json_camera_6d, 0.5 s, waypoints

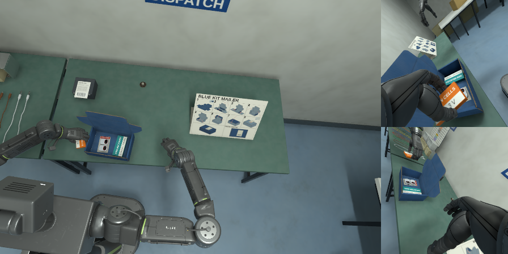R -112 119 1168, -14 33 93, -55 -81 20, 75, tips 13 -5 104, 18 83 105, 3 83 105, -10 84 102, -23 81 90. L -572 74 1235, -13 36 92, -97 14 -19, 40, tips 13 -10 105, 17 -63 105, 4 -63 105, -11 -62 102, -23 -59 92. Base. Camera 2227, 12 -36 -93
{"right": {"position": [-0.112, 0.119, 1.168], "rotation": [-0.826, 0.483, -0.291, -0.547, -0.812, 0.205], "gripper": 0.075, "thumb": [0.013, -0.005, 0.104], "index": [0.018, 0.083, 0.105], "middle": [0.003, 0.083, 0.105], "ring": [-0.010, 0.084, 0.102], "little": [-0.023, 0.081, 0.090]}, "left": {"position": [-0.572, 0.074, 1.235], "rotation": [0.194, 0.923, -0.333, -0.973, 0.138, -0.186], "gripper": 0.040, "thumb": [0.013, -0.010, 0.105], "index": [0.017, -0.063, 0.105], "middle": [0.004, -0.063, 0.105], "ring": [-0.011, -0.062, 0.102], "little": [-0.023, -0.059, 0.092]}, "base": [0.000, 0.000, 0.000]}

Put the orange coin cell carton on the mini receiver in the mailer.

{"right": {"position": [-0.111, 0.120, 1.168], "rotation": [-0.826, 0.484, -0.291, -0.547, -0.812, 0.204], "gripper": 0.075, "thumb": [0.013, -0.005, 0.104], "index": [0.018, 0.083, 0.105], "middle": [0.003, 0.082, 0.105], "ring": [-0.010, 0.084, 0.102], "little": [-0.024, 0.083, 0.088]}, "left": {"position": [-0.410, 0.093, 1.323], "rotation": [-0.137, 0.919, -0.370, -0.983, -0.171, -0.060], "gripper": 0.025, "thumb": [0.013, -0.034, 0.100], "index": [0.017, -0.049, 0.102], "middle": [0.004, -0.055, 0.102], "ring": [-0.011, -0.059, 0.102], "little": [-0.023, -0.059, 0.092]}, "base": [0.000, 0.000, 0.000]}
